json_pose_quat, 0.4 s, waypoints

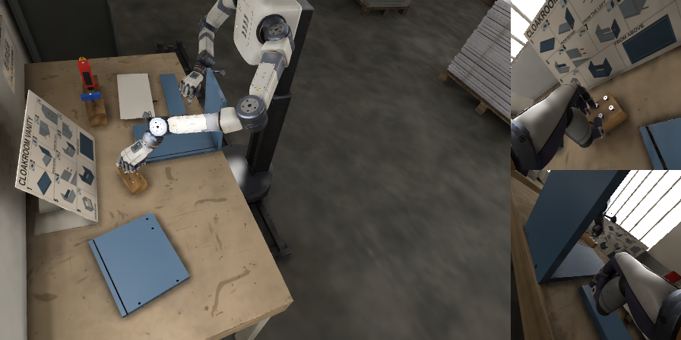R 367 41 915, 33 34 -88, 61 64 47, 0, tips 21 44 80, 18 48 125, 6 44 75, -10 41 66, -23 39 60. L 667 385 913, 9 3 -100, -97 -21 -10, 8, tips 18 -30 107, 18 -64 107, 6 -43 75, -10 -40 66, -22 -39 60. Base. Camera 654 1202 1888, -35 -55 -76, -92 36 16
{"right": {"position": [0.367, 0.041, 0.915], "rotation": [0.092, 0.361, 0.901, 0.224], "gripper": 0.000, "thumb": [0.021, 0.044, 0.080], "index": [0.018, 0.048, 0.125], "middle": [0.006, 0.044, 0.075], "ring": [-0.010, 0.041, 0.066], "little": [-0.023, 0.039, 0.060]}, "left": {"position": [0.667, 0.385, 0.913], "rotation": [0.039, -0.778, 0.627, -0.028], "gripper": 0.008, "thumb": [0.018, -0.030, 0.107], "index": [0.018, -0.064, 0.107], "middle": [0.006, -0.043, 0.075], "ring": [-0.010, -0.040, 0.066], "little": [-0.022, -0.039, 0.060]}, "base": [0.000, 0.000, 0.000]}

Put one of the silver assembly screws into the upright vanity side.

{"right": {"position": [0.367, 0.041, 0.914], "thumb": [0.022, 0.045, 0.081], "middle": [0.006, 0.043, 0.075], "ring": [-0.010, 0.040, 0.067]}, "left": {"position": [0.666, 0.386, 0.889], "rotation": [0.035, -0.778, 0.626, -0.031], "gripper": 0.009, "thumb": [0.018, -0.029, 0.106], "index": [0.018, -0.063, 0.108], "ring": [-0.010, -0.040, 0.067], "little": [-0.021, -0.039, 0.060]}}
